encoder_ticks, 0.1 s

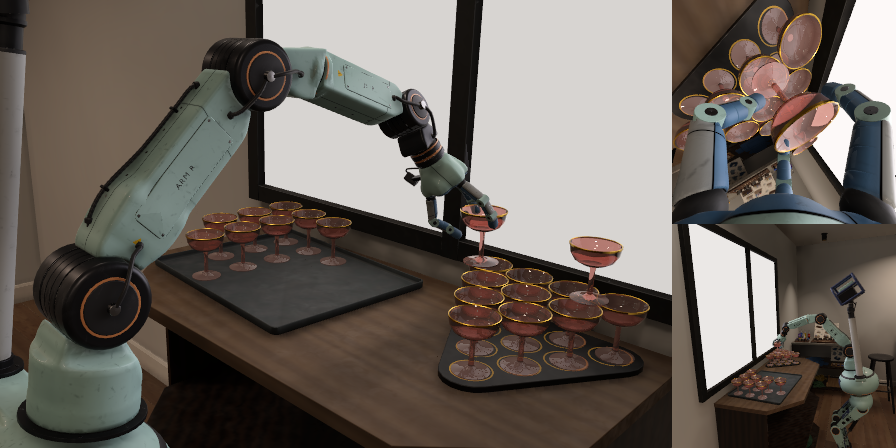R joints 2 28 73 -27 44 50, 676 -104 228, 46 -34 -82, 66 -49 57, 79, tips 0 -32 147, 48 27 148, -47 27 148. Torso joints 254. Base. Camera -383 -818 581, 67 69 -28, 72 -70 2
2071,2364,2878,1740,2549,2617,79,0,-32,147,48,27,148,-47,27,148,254,0,0,2048

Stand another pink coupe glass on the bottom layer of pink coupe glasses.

2111,2416,2787,1749,2587,2620,64,0,-32,147,42,26,148,-41,26,148,254,0,0,2048
